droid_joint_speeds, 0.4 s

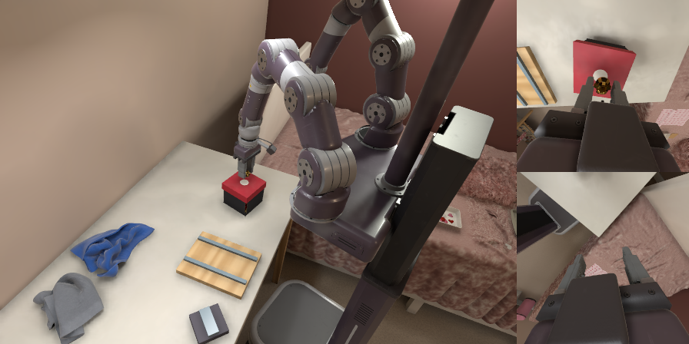R joints 12 16 18 126 0 20 -80, 341 -249 1035, -1 0 -100, 92 -38 -1, 70. L joints -29 44 25 90 -1 21 30, 413 -1 911, 0 1 -100, 0 -100 -1, 34. Torso joints 813. Base. Camera -128 751 1676, 42 -65 -63, -80 -60 9

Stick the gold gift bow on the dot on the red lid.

[0.00, 0.00, 0.00, 0.00, 0.00, 0.00, 0.00, 0.26, 0.00, 0.01, 0.00, -0.01, 0.00, 0.00, 0.00, 0.64, 0.000, 0.000, 0.000, 0.000]
